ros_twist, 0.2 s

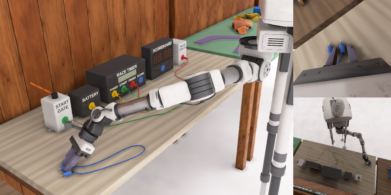R 880 443 16, 52 45 -72, 66 -75 0, 31. Base. Camera 318 1332 781, 24 -86 -45, -97 -25 -4

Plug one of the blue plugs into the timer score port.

twist: {linear: {x: 0.001, y: -0.002, z: -0.002}, angular: {x: 0.00, y: 0.01, z: 0.00}}
gripper: {position: 0.031}
cmd_vel: {linear: {x: 0.000, y: 0.000}, angular: {z: 0.00}}
